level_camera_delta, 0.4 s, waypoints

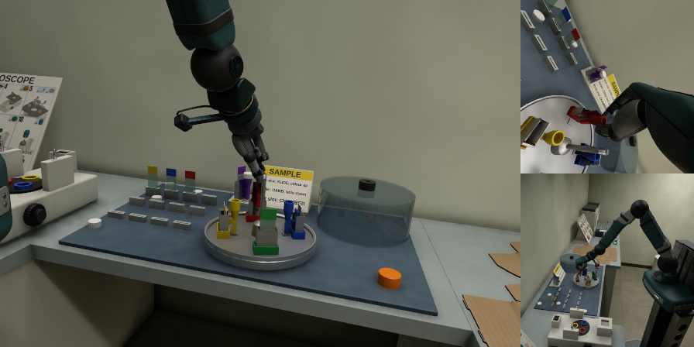R 14 188 682, 38 92 -2, 11 -2 99, 5, tips 15 33 124, 15 61 125, 7 43 69. Base. Camera 313, 2 26 97, 100 -7 0

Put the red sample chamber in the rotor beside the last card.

R499516501500500500495t500503499i500497499m500500500 B500500500
